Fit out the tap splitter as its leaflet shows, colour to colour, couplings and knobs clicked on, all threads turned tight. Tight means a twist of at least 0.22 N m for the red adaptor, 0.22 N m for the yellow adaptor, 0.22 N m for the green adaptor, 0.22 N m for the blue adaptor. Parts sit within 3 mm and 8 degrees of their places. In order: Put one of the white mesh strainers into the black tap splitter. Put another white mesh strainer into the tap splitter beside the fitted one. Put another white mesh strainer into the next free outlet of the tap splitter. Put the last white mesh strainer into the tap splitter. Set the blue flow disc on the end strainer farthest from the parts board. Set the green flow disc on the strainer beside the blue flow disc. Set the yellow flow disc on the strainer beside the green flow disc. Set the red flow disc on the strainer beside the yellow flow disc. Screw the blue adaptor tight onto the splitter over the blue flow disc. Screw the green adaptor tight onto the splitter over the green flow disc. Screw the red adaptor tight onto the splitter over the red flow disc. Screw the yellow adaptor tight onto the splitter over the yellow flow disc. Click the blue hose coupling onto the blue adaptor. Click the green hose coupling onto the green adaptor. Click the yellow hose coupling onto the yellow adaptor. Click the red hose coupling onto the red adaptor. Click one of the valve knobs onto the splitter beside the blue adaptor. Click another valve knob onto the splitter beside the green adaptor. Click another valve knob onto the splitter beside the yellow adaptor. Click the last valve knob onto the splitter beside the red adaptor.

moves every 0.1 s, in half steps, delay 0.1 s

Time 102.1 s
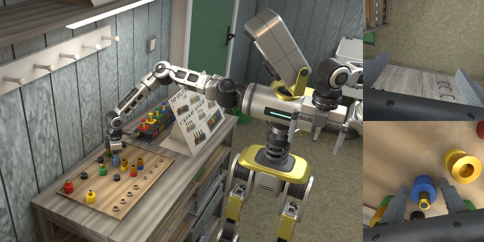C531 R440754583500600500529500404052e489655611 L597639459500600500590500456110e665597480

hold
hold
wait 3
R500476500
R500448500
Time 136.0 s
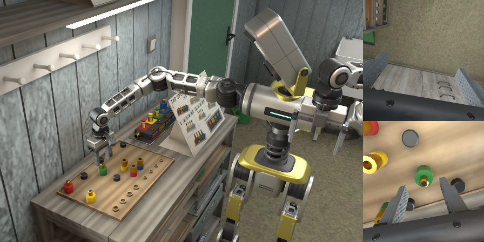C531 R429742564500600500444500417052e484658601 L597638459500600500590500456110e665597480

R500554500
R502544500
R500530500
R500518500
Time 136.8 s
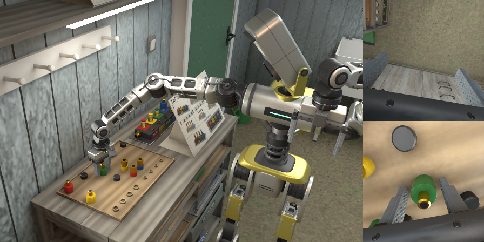C531 R429754564500600500444500417052e482663595 L597639459500600500590500456110e665597480

hold
hold
hold
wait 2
R500474500
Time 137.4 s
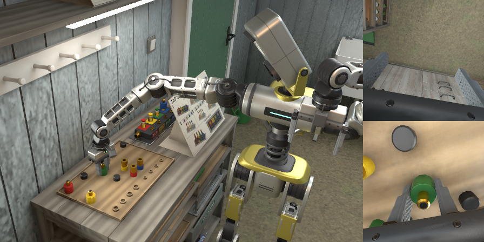C531 R429754564500600500444500417035e482663595 L597639459500600500590500456110e665597480

R500446500
R501422504
R506414513500498500500
R518438541500490500500
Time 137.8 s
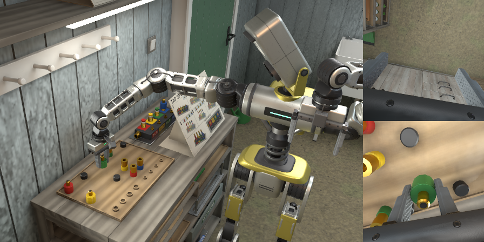C531 R429741565500600500444500417035e484659600 L597639459500600500590500456110e665597480

R531468572500478500500e536476568 Le500500498
R540486591500460498500
R543494598498442498500
R545496602500432498500
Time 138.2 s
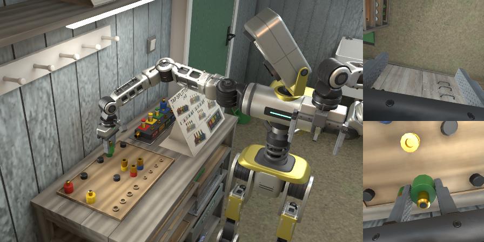C531 R435735578500600500459500409035e492653614 L597638459500600500590500456110e665597480

R545496602500426500500
R545494602500420500500e562486558
R545494602500414500500
R545494602500410498500
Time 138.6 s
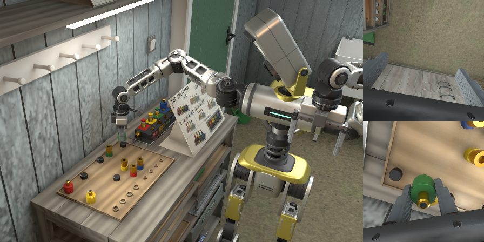C531 R446733604500600500522500402035e504648628 L597639459500600500590500456110e665597480

R543494602502410498500
R543494602502408500500
R545496602500406500500
R545494602500408500500
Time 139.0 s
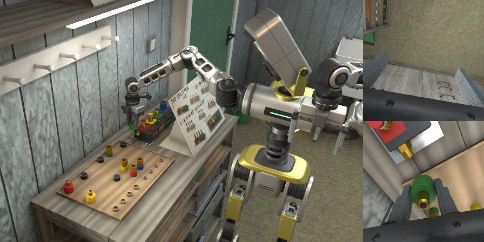C531 R456732626500600500579500439035e518646638 L597639459500600500590500456110e665597480

R545494602500410500500
R543494602502414500500
R543496602502416500500
R545494602500422500500
